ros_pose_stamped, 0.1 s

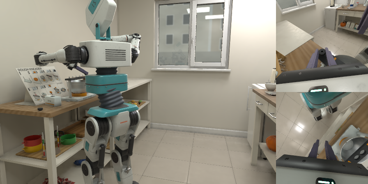R 280 -161 1078, 0 -1 -100, 56 83 -1, 26. L 511 -112 1066, -18 -83 -53, -98 21 0, 29. Base. Camera -1151 855 1189, 71 -69 -16, -70 -72 0
right_pose: {position: {x: 0.2801, y: -0.1607, z: 1.0777}, orientation: {x: 0.294, y: 0.956, z: -0.004, w: 0.002}}
right_gripper: {position: 0.0260}
left_pose: {position: {x: 0.5110, y: -0.1121, z: 1.0656}, orientation: {x: 0.550, y: -0.681, z: 0.304, w: 0.375}}
left_gripper: {position: 0.0294}
base: {forward: 0.0000, left: 0.0000, turn_left: 0.000}

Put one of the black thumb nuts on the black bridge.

right_pose: {position: {x: 0.2804, y: -0.1608, z: 1.0775}, orientation: {x: 0.294, y: 0.956, z: -0.004, w: 0.002}}
left_pose: {position: {x: 0.5111, y: -0.1113, z: 1.0620}, orientation: {x: 0.550, y: -0.682, z: 0.305, w: 0.375}}
left_gripper: {position: 0.0404}
base: {forward: -0.0002, left: 0.0000, turn_left: 0.000}
